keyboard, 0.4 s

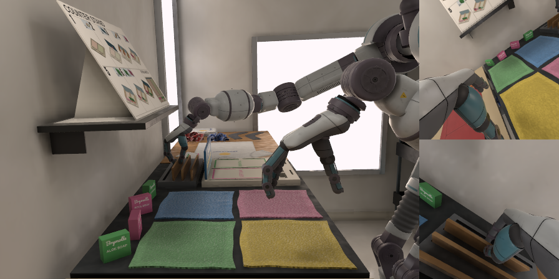R -157 352 1432, 5 100 0, -100 5 6, 3, tips 21 46 152, 29 69 154, 6 70 154. L 193 238 686, 1 100 -1, 100 -1 -6, 119, tips 21 14 152, 30 -130 154, 6 -130 154. Base. Camera 434, -1 18 98, 100 4 0

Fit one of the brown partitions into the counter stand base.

R> r34 j2 x3
